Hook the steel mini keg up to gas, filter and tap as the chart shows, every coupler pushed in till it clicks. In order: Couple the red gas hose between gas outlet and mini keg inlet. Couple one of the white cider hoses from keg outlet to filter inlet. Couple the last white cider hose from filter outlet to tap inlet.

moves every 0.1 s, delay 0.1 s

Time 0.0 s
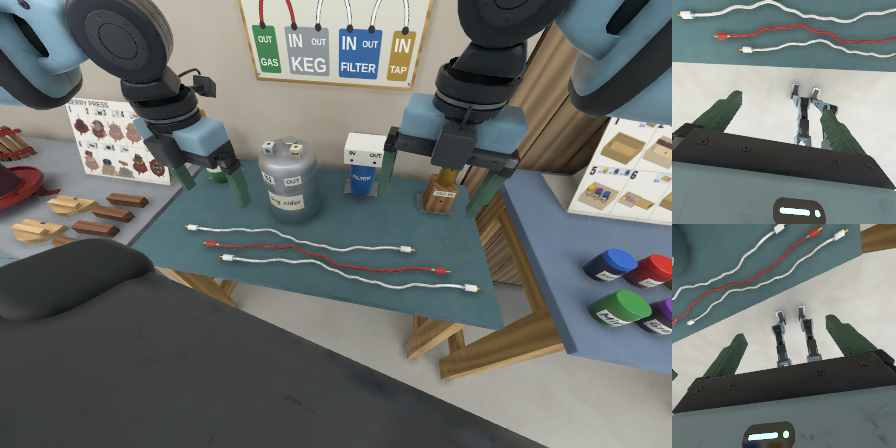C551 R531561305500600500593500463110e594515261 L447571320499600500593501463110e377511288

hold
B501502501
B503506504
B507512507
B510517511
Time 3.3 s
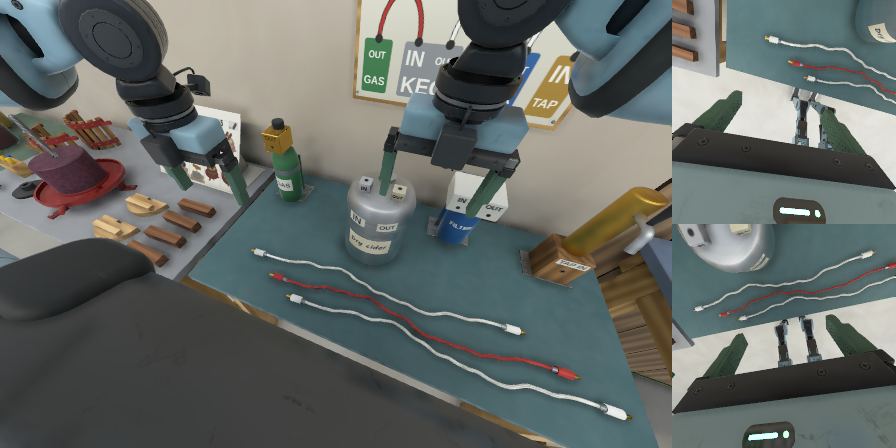C551 R531561305500600500593500463110e594515261 L445570320500600501595500470110e375512286

L489499504501489498500e491505491
L488499504501488498500e489507490
L487500504501486497500e490509490
L487501504501484497500e488511489
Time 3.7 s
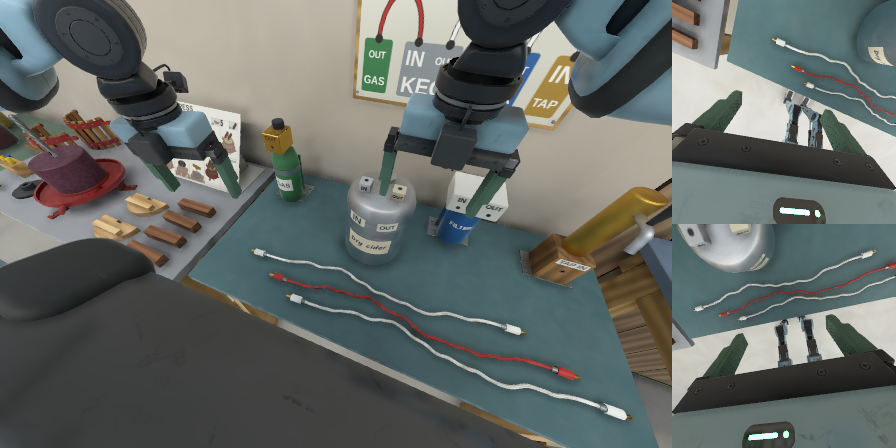C551 R532561305500600500593500463110e594516261 L440570322503600503599497488110e371515282

L486502504501483496500e488514489
L487503504501482496500e487516489
L488504504500482495500e489517490
L490505504499482494500e490520492
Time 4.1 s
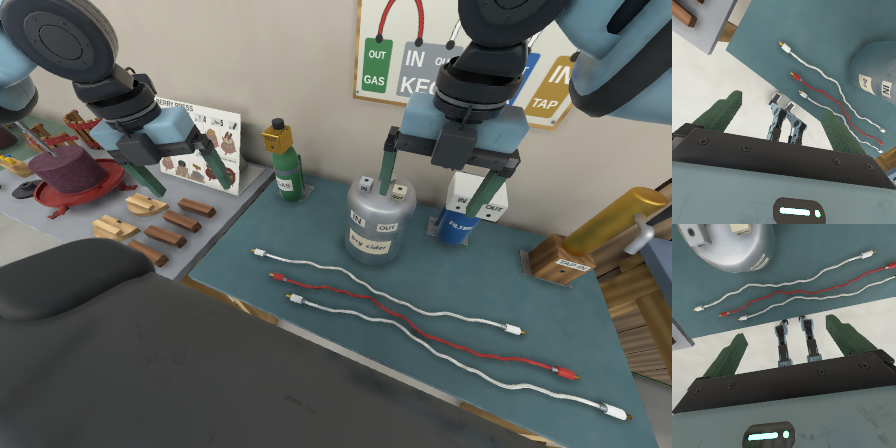C551 R531561305500600500593500463110e594515261 L434571324509599506598490515110e366522277

L493506504499481494500e491522494
L495507504498482494500e492521495
L498508503497482494500e494523498
L502508504497482493500e495526500
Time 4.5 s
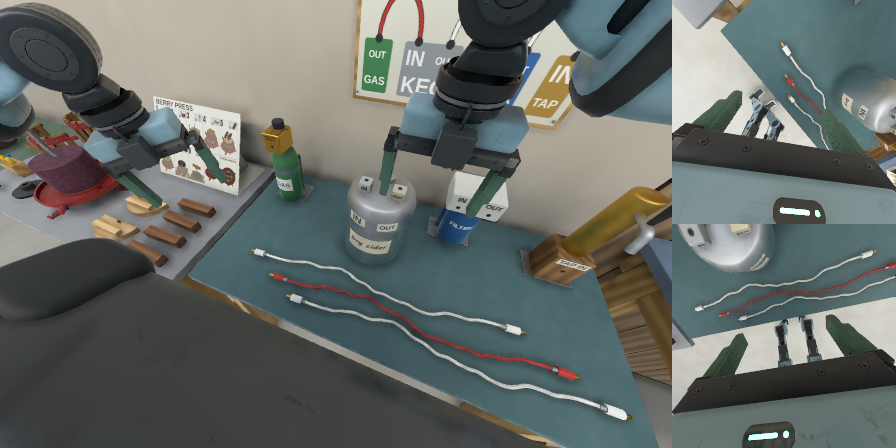C551 R531561305500600500593500463110e594515261 L432574325517598507589482542110e362532275

L505510504497483493500e498527503
L509509504497485494500e500527506
L512508503496486494500e503525510
L515507504496487494500e505521512
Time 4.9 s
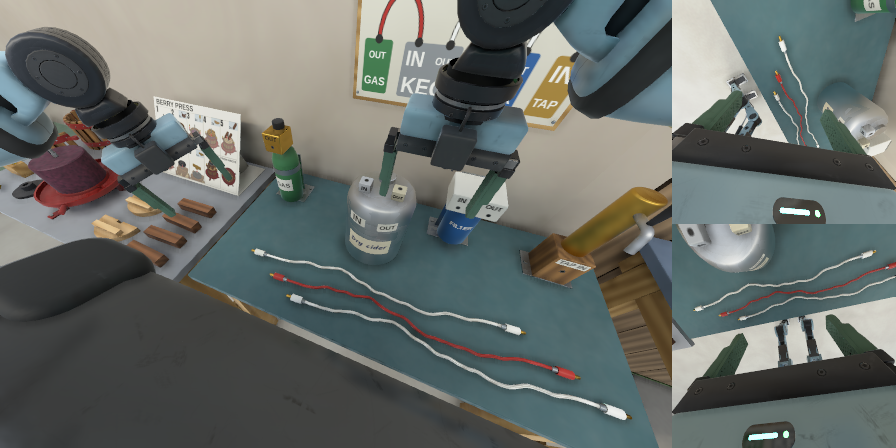C551 R532561305500600500593500463110e594516261 L435578327525597507574476563110e362544278

L518506504496488495500e507519513
L521505504496488495500e511519517
L522503504496490496500e511515517
L522503503497492497500e513513518
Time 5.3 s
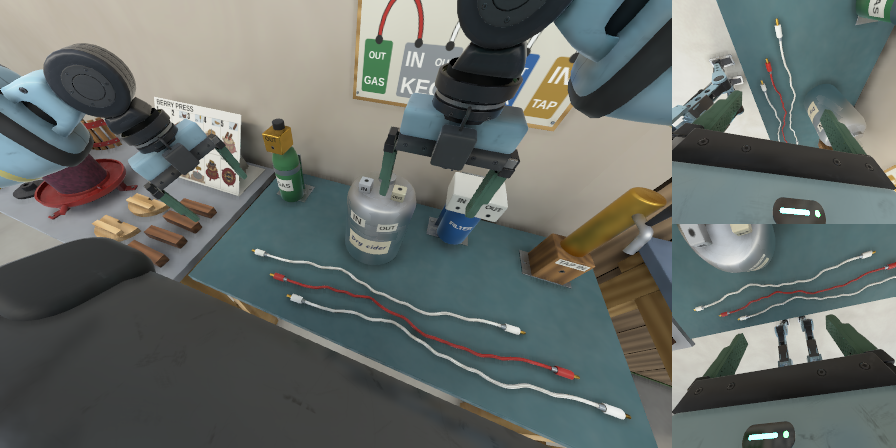C551 R532561305500600500593500463110e594516261 L444581329531595506560476576110e366552285

L523500503498492498500e513510518
L523500502498493498500e513506517
L522499501498494499500e513504517
L520498501498494499500e513502516
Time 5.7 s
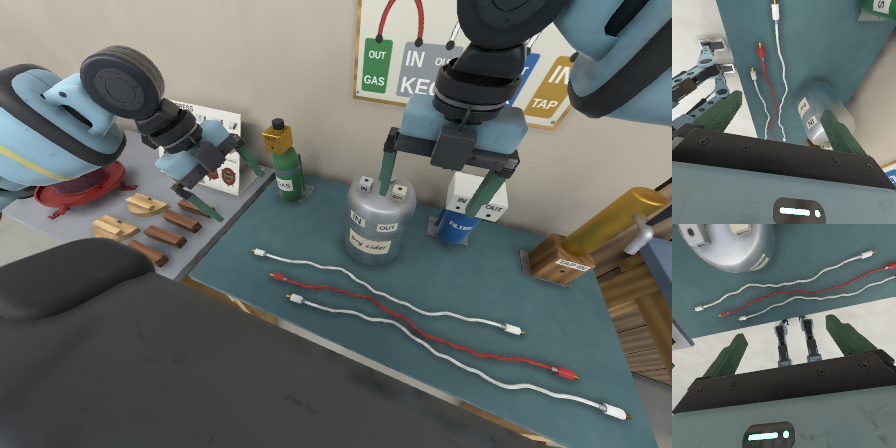C551 R532561305500600500593500463110e594516261 L453581330533594506551477583110e372555292

L518498501499495500500e513500515
L517497501499496500500e511498513
L515497501500496500500e512497512
L513498501500497501500e510498511
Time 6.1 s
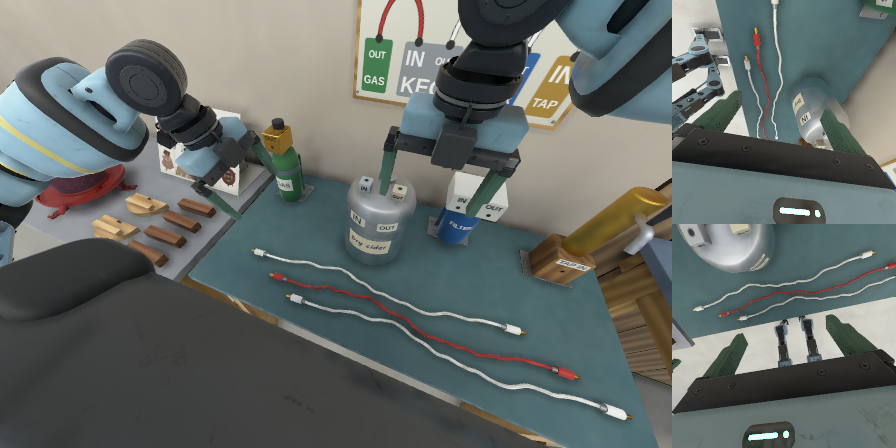C551 R532561305500600500593500463110e594516261 L461580330532594507545478587110e377555298

L511498500500497501500e508497509
L509498500e507497507
L507497500500499500500e505498505
L504499500500499500500e503499503
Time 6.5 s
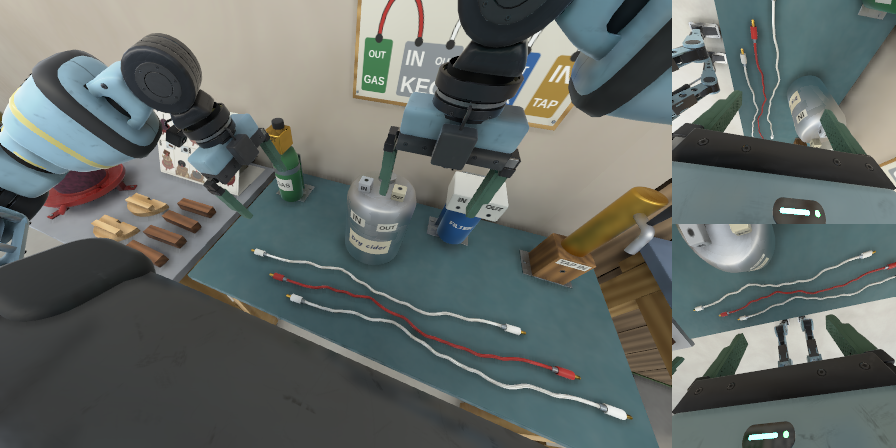C551 R531561305500600500593500463110e594515261 L465579330531595508542479588110e381553302

hold
L501500500
hold
L500500500
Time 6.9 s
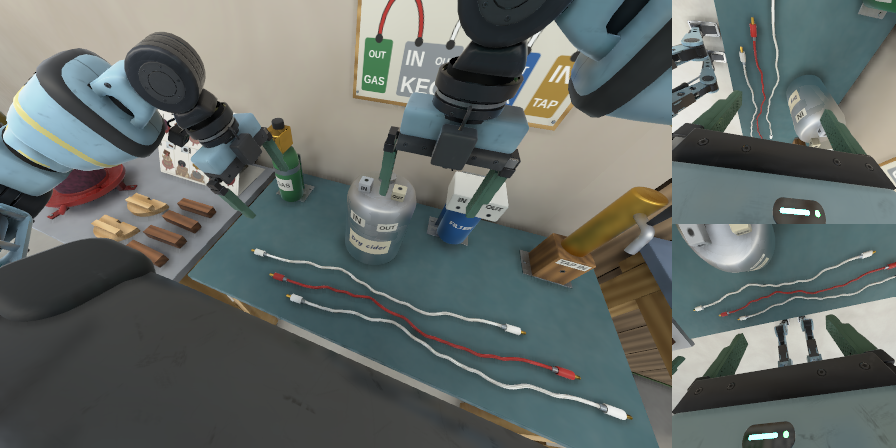C551 R531561305500600500593500463110e594515261 L465579330531595508542479588110e381553302

hold
R502501499500501500460 L500501500500500501460
R506505498500503499460 L500504499500499501460
R512511495501505498460 L500508499500499502460
R520517492502508497460 L500513498500499504460
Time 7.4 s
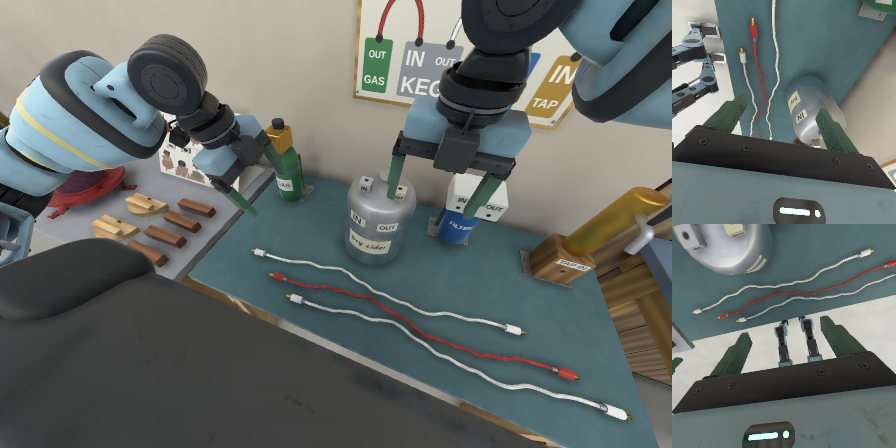C551 R534563304501600501591499459082e597516260 L465580330529595509541479589081e381554302

R527522489502512495460 L501517496500498506460
R534528486502515494467 L501521496500497508467
R536531485503516494500 L500524496500497508500
R537532485503517494500e523506482 L500525495500498508500
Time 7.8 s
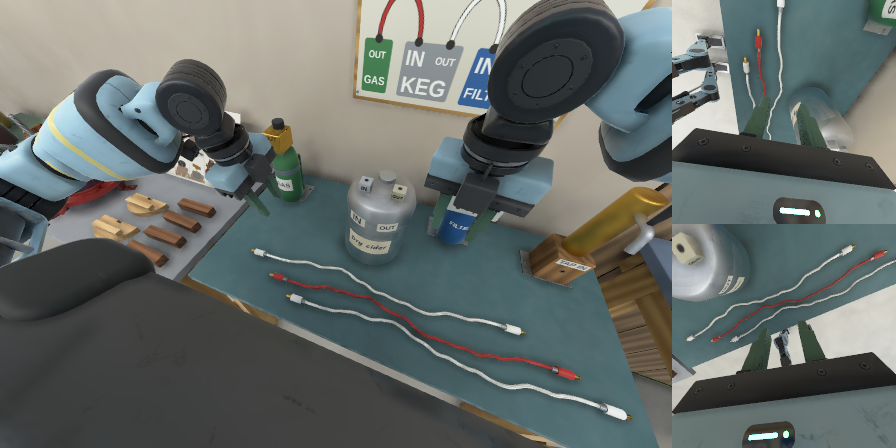C551 R548575298510599503581494441034e607520254 L465589328519598509540484590034e384556304

R537531485503517493500 L500525495500498509500
R537531485503517493500 L500525496500498508500
R536532485502516493500 L500525496500497508500
R535531485502516493500 L500524496500497508500
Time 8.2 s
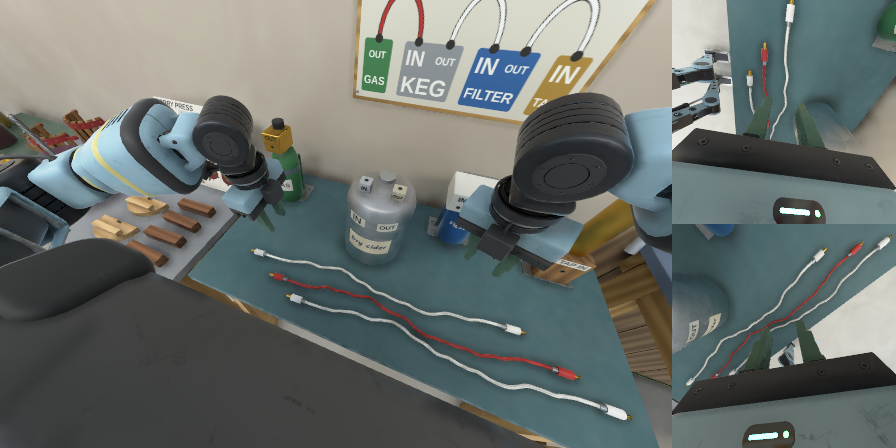C551 R563588291520598504562490422034e616524246 L465600326507599509539489592034e388561307

R536531485503517493500 L500524496501498508500
R535531485503517494500 L500524496501498508500
R535532484503517494500e513512485 L500525495500498508500
R534530485503516493500e511513487 L500524496500498508500
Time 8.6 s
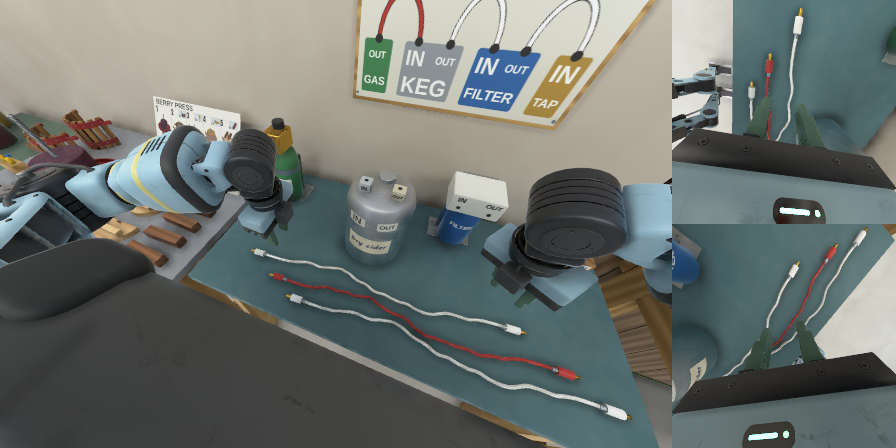C551 R579602285530595501539489409034e622530240 L465611324494599510537493593034e394566309

R533530486503516493500e511515487 L499524496501499508500e511508504
R533531485503517493500e511516487 L500524496501499507500
R533530485503517493500e510515487 L500523496501498507500
R533530484503517493500e509517487 L500525495501498508500
